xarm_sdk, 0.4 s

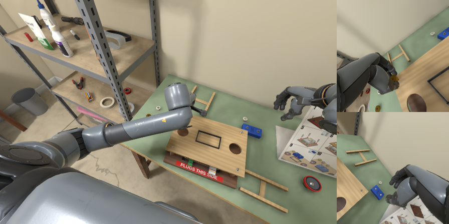R 543 -238 1083, -2 -1 -100, 98 22 -2, 30, tips 17 24 123, 26 70 124, 6 70 125, -13 40 67. L 521 81 968, 0 1 -100, -100 6 0, 16, tips 17 -28 123, 25 -60 125, 6 -62 124, -14 -42 57. Base. Camera 120 25 1494, 57 20 -80, 34 -94 0
right.set_servo_cartesian([542.9, -238.2, 1082.6, -178.7, 0.4, 102.4])
right.set_gripper_position(263)
right.move_thumb(16.6, 23.5, 123.4)
right.move_index(25.6, 69.7, 124.4)
right.move_middle(5.6, 69.9, 124.8)
right.move_ring(-13.1, 39.9, 66.5)
left.set_servo_cartesian([521.2, 81.0, 967.5, 179.8, 0.3, -93.2])
left.set_gripper_position(143)
left.move_thumb(16.6, -28.4, 123.2)
left.move_index(24.7, -60.1, 124.6)
left.move_middle(5.6, -62.1, 124.3)
left.move_ring(-13.5, -42.3, 56.8)
base.move(0.0, 0.0, 0.0)

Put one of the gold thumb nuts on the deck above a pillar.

right.set_servo_cartesian([542.9, -238.0, 1082.7, -178.7, 0.5, 102.4])
right.set_gripper_position(266)
right.move_thumb(17.0, 23.6, 123.5)
right.move_index(25.9, 68.9, 124.4)
right.move_middle(5.6, 69.8, 124.8)
right.move_ring(-13.2, 40.0, 66.4)
left.set_servo_cartesian([527.4, 82.3, 958.9, 179.7, 0.2, -93.1])
left.set_gripper_position(11)
left.move_thumb(18.5, -43.8, 118.8)
left.move_index(23.7, -51.5, 121.8)
left.move_middle(5.6, -53.5, 120.7)
left.move_ring(-13.3, -41.5, 57.2)
